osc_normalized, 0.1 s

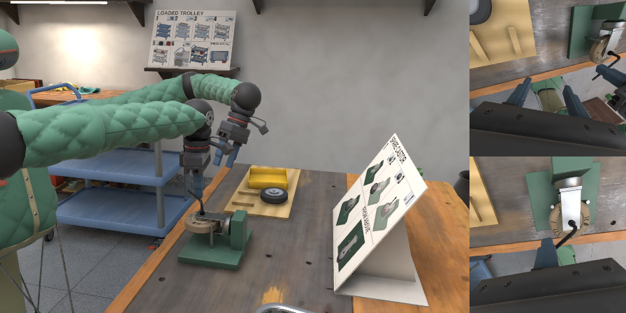R 641 220 127, 1 0 -100, 36 -93 0, 0. L 617 389 159, -16 -36 -92, -4 -93 37, 63. Camera 1207 -605 557, -46 83 -31, 87 49 1

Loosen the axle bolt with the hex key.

[-0.033, -0.054, 0.002, 0.000, 0.000, 0.001, 1.00, -0.005, 0.005, 0.001, 0.081, -0.016, 0.075, -0.43]
